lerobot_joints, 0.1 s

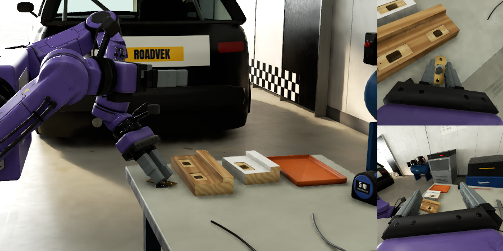R joints 139 125 75 144 95 48 -22, 411 -308 1148, 85 52 -7, 52 -85 1, 94. L joints 116 23 59 127 31 54 75, 441 -51 870, 54 -44 -71, -64 -77 -1, 27. Torso joints 657. Camera 267 -1461 1316, 16 96 -22, 99 -16 1
{"right_j1.pos": 138.8, "right_j2.pos": 125.4, "right_j3.pos": 75.3, "right_j4.pos": 143.9, "right_j5.pos": 94.6, "right_j6.pos": 48.5, "right_j7.pos": -21.9, "right_grip.pos": 100, "left_j1.pos": 116.4, "left_j2.pos": 22.8, "left_j3.pos": 59.0, "left_j4.pos": 127.1, "left_j5.pos": 31.2, "left_j6.pos": 53.7, "left_j7.pos": 75.4, "left_grip.pos": 29, "t1.pos": 656.6}

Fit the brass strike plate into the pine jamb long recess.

{"right_j1.pos": 138.8, "right_j2.pos": 125.4, "right_j3.pos": 75.3, "right_j4.pos": 143.9, "right_j5.pos": 94.6, "right_j6.pos": 48.5, "right_j7.pos": -21.9, "right_grip.pos": 100, "left_j1.pos": 118.4, "left_j2.pos": 23.8, "left_j3.pos": 59.8, "left_j4.pos": 127.3, "left_j5.pos": 35.7, "left_j6.pos": 52.1, "left_j7.pos": 72.5, "left_grip.pos": 0, "t1.pos": 656.6}
